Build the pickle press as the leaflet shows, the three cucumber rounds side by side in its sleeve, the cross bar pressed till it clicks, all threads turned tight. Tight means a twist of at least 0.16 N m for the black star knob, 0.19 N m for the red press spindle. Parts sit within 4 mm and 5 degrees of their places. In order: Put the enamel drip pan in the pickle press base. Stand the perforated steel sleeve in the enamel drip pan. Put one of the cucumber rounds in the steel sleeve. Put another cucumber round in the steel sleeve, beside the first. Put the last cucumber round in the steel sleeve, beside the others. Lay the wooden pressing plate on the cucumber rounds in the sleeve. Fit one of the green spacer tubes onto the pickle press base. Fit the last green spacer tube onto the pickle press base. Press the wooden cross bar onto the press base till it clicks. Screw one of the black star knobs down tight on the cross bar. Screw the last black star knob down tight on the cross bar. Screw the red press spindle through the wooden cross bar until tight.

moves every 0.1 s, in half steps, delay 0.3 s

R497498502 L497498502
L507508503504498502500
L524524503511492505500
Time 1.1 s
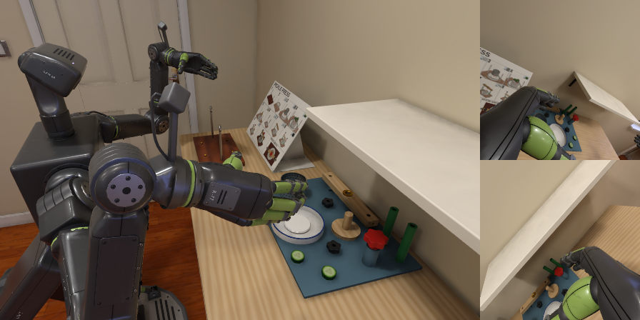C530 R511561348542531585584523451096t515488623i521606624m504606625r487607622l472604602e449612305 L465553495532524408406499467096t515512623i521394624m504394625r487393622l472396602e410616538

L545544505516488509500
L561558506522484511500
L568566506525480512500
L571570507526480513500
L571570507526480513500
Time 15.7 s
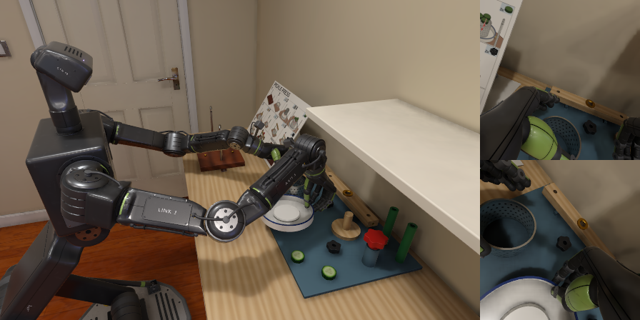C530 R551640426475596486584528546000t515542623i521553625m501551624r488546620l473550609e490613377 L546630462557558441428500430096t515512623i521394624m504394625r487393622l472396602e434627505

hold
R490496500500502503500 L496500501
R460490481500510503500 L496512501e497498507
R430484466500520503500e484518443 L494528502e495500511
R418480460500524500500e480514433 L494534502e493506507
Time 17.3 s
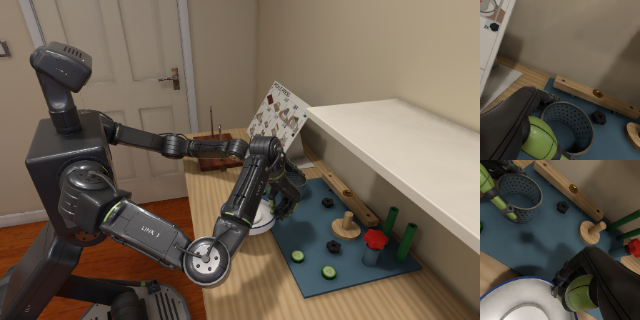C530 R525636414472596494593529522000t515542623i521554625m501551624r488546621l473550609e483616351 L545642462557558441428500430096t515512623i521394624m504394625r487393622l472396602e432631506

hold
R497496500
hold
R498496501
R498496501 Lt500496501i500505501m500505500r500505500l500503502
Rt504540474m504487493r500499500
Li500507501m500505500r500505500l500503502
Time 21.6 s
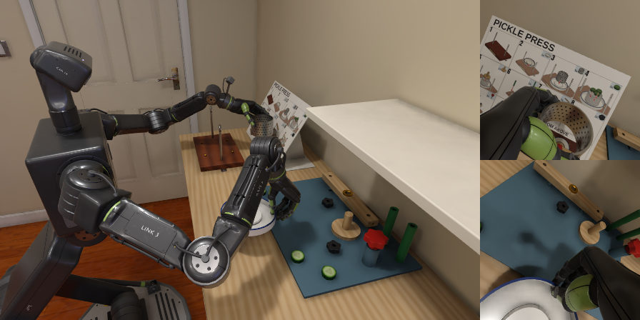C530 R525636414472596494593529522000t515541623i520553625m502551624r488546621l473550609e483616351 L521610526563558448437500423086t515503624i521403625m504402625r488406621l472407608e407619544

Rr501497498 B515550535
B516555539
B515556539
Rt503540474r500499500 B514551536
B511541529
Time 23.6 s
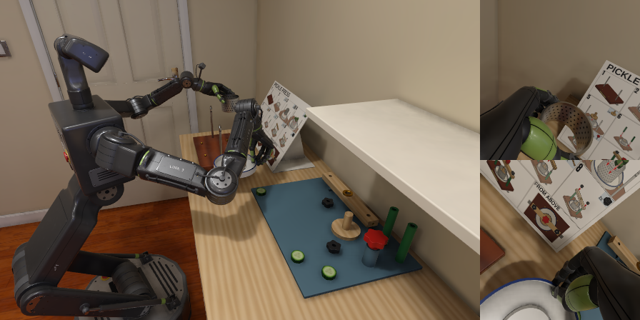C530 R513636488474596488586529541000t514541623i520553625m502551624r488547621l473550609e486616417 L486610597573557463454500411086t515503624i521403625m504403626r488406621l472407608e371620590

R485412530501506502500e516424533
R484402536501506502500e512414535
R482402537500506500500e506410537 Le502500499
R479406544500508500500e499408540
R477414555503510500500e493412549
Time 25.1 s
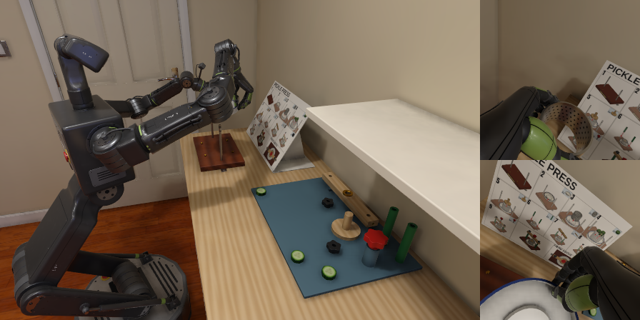C530 R497597533474597498595526515000t514541623i520553625m502551624r488547621l473550609e481569456 L486610597573557463454500411086t515503624i521403625m504403626r488406621l472407608e371620590

R497598507500502500500
R498600501e512548499
R497592500
R499586498
R499568498
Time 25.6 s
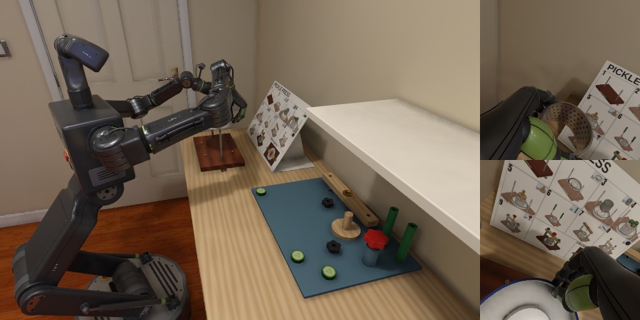C530 R492620544475597501596525508000t514541623i520553625m502551624r488546621l473550609e480579465 L486610597573557462454500411086t515503624i521403625m504403626r488406621l472407608e371620590

R499550498
R500524497
R499504496 Lt502477501m500506500r500504501
hold
hold
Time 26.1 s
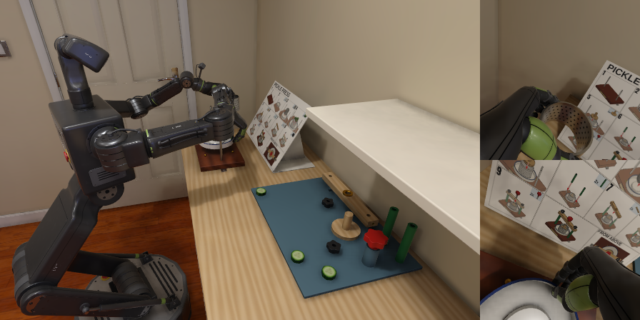C530 R492641545474597501596525509000t514541623i520553625m502551624r488546621l473550609e482590464 L486610597573557462454500411086t515503624i521403625m504403626r488406621l472407608e371620590

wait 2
R500498497
Rr499500500 Lt500477501r500503500
R499496496
R499496496
Rr500502501
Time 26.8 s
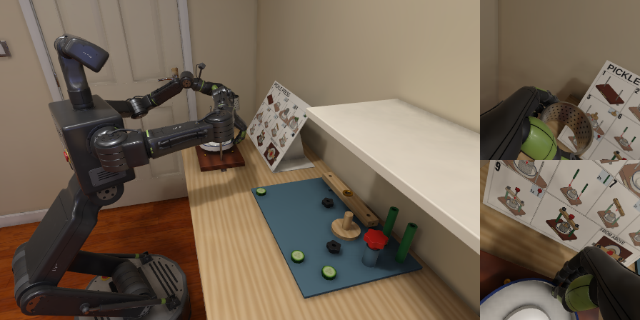C530 R492642545474597501596525509000t514541623i520553625m502551624r488547621l473550609e483591464 L486610597573557462454500411086t516503624i521403625m504403626r487406622l472407608e371620590

hold
hold
R497498492500502500500r501495497 Lt499477501
R497504492
R498514494500500500500
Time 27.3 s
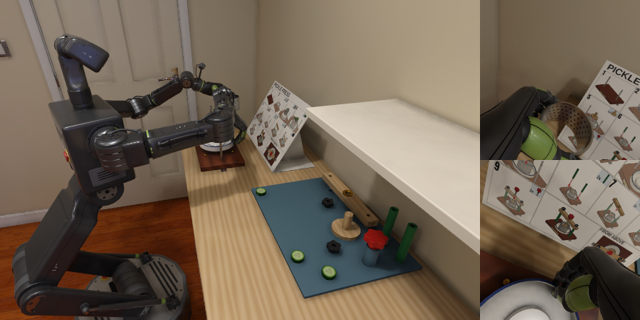C530 R492642545474597501596525509000t514541623i520552625m502551624r487548622l473550609e483591464 L486610597573557462454500411086t516503624i521403625m504403626r487406622l472407608e371620590

R499520496
R499524498500500500500
R499518498
Ri499472483r501498500e498496501
hold
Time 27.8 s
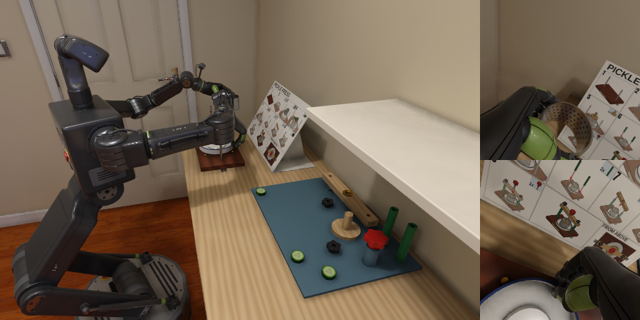C530 R492646544475597501597525508000t514541623i520553625m502551624r487546620l473550609e483592463 L486610597573557462454500411086t515503624i521403625m504403626r487406622l472407608e371620590

hold
Rr501500500
R499500498500500500500t501522490i499485493m502493496r500500499
R499498498t500501500i500500501m500499500r499500500
R498496497t500498500i501502500m500502500r499502500l500502500
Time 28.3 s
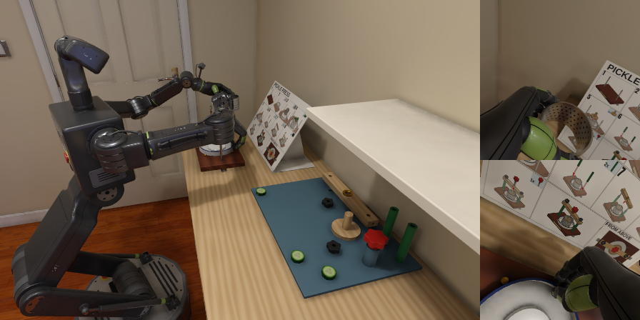C530 R492648544475597501597525508000t514541623i520552625m502551624r488546621l473550609e483592463 L485610597573557462454500411086t515503624i521403625m504403626r487406622l472407608e371620590

Rt500497500i502504500m499504500r500504500l500505500
R499484496t500491499i501510499m499511500r499517502l500512500
R501462494502500499500t501490500i501511500m501511501r500515501l500514500
R510448476507506495500t501493500i501507500r500512500 L496486491
R525450441513514491500t501498501m502503501l500506500 L491470477500498500500
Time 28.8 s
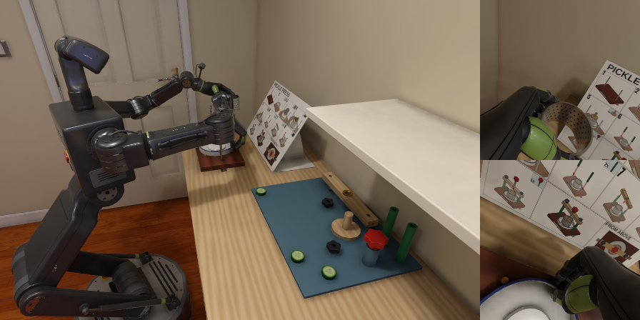C530 R492648544475597501597525508002t514537624i520556625m502554624r487549621l473553609e483592463 L486610597573557462454500411086t515503624i521403625m504403626r487406622l472407608e371620590

R537458413521522488500 L486452456
R542466403524524486500m501500500e523490386 L483442434501496502500
R543470401524526486500m501500500 L480442419501496502500
R542472403522526487500 L475450412501496502500
R544476406521524485500 L472466407501494502500
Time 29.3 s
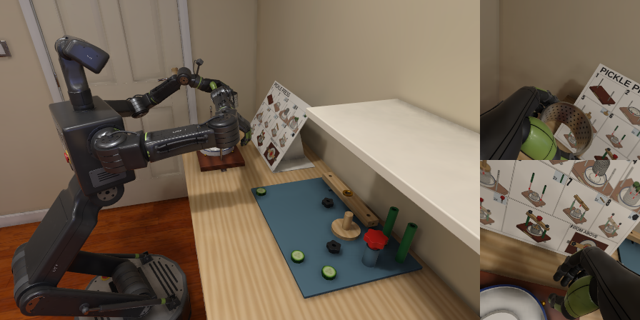C530 R498636531484597515599517499019t515530624i521564625m503564625r487564621l473566609e487588449 L483603591573557463456500410086t514503624i521403625m504403626r487406622l472407608e372618590

R550482411521524485500 L471480403498494501500
R559490417524526486500e485514408 L470494401498496501500e528492488
R567498424524526486500e482514418 L470506401501496502500
R574506431521526485500 L473524409501496502500
R583514437521526485500 L477550421500496503500
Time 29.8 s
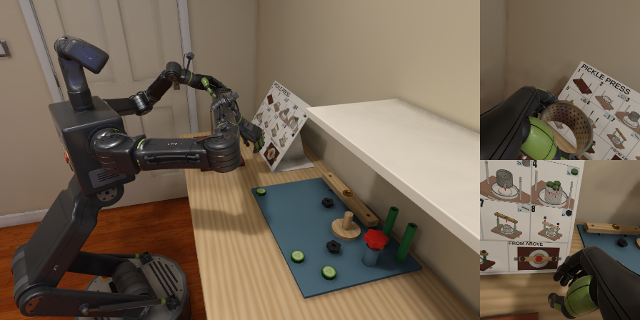C530 R513630506504592539597506477019t515530625i521564625m504564625r487564621l472566609e488590419 L477594566575558468461499408086t514503624i521403625m504403626r487406622l472407608e378615588

R586520445523524484500 L482576447
R587522447523524484500 L488590472500498500500
R584520449521524485500 L493594490e471556496
R585520451521524485500e492514486 L495594496e464550498
R572518457520522486500e495510493 L496580498e468544496
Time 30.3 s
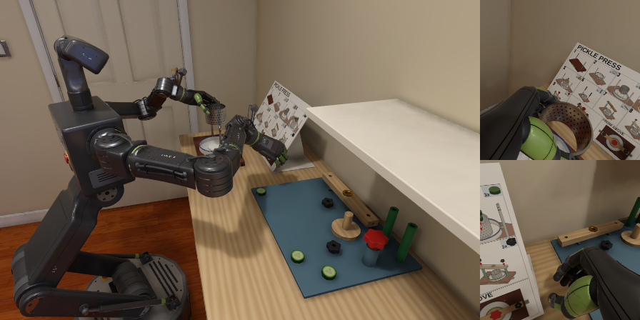C530 R536634489526579555590500456019t515530625i521564625m504564625r487564621l472566609e483596401 L471607546575559471464499407086t514503624i521403625m504403626r487406622l472407608e384620584

R556514466515518490500 L496562501e475534496
R534508479510510493500 L496538501
R511502492 L496514501t501478501i500515502m499506500r501504500
hold
hold
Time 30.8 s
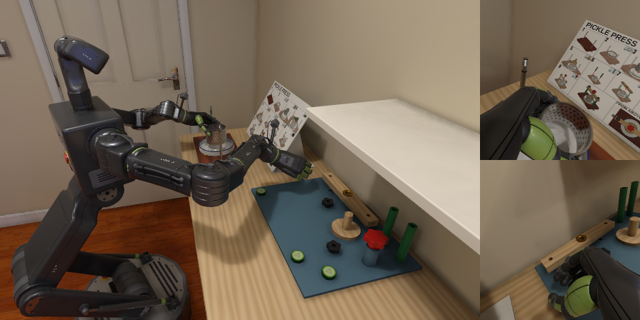C530 R557639478545565561580500440019t515530625i521564625m504564625r487564621l472566609e481600396 L471630545575559471465500406086t514503624i521403625m504403626r487406622l472407608e376633582

hold
hold
hold
R495496503500502500500 L498498501
hold
L498498501
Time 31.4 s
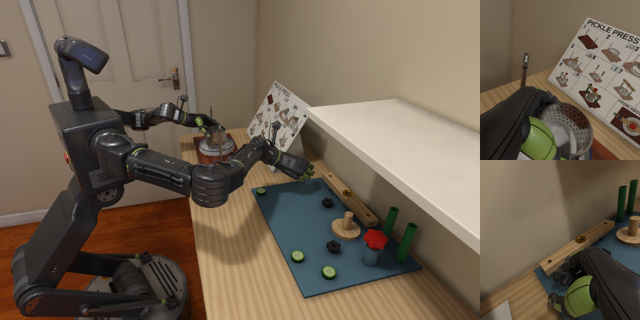C530 R558639478546564561580500440019t515530625i521564625m504564625r487564621l472566609e481601396 L471630545575559471465500406086t514504624i521403626m503403626r487406622l472407608e375634582

R498496501
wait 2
L496498501
L497502502
L497512502
L496522501
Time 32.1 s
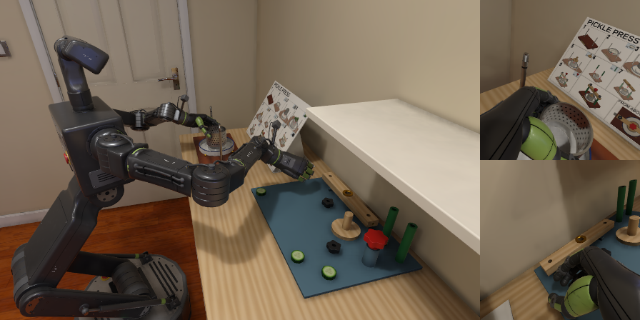C530 R558639478547564561579500439019t515530625i521564625m504564625r487564621l472566609e481601397 L471631545575559471465500406086t514504624i521403626m503403626r487406622l472407608e375634582

L496524501
L497522500
L497514500
hold
hold
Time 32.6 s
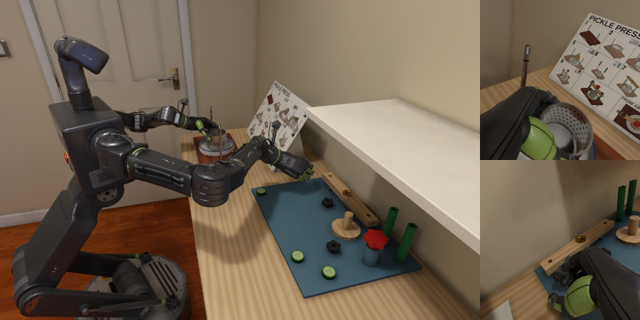C530 R558639478547564561579500439019t515530625i521564625m504564625r487564621l472566609e481601397 L471635545575559472465500406086t514504624i521403626m503403626r487406622l472407608e373636582

Lt501483501i500511501m501504500r500503500
L497494500t500494501i500504501m500501500r500501500
Lt500501500i500499500m500499500r500499500l500499500
L497492500t500503500i500496500m499496500r500496500
L497476500t500504500m500495500r500495500l500496499
L496456501t501507499i500494499m500492500r500491500l500487493e516474509
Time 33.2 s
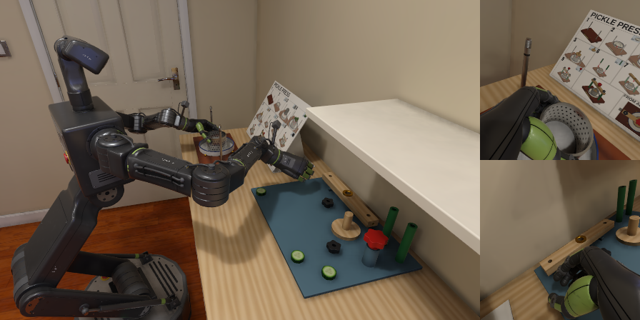C530 R558639478547564561579500439019t515530625i521564625m504564625r487564621l472566609e481601397 L471637545575559471465500406088t514505624i521403626m504403626r487406622l472407608e372638581

L496442501t501505499i500495499m501494500r500492500l500489494e520466511
L491434501r500493500l500492496e521462510
L476424497500504500500
L458418495501506502500
L445418502501508502500t500499500
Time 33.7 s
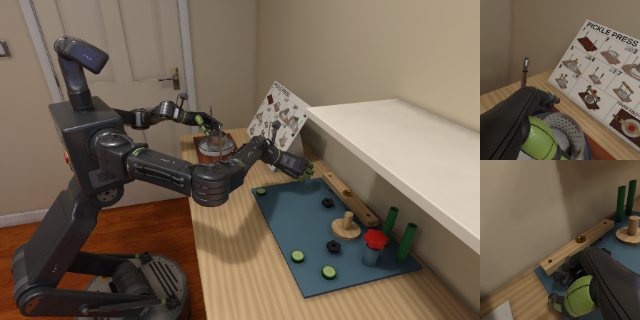C530 R558639478547564561579500439019t515530625i521564625m504564625r487564621l472566609e481600397 L471627545575559471465500406096t515513623i521395624m504394626r487396622l472396603e375633583

L441424514501512502500
L448444544502518503500
L461464573502522503500e410478539
L481480591502522503500l500501500
L501490597502520503500
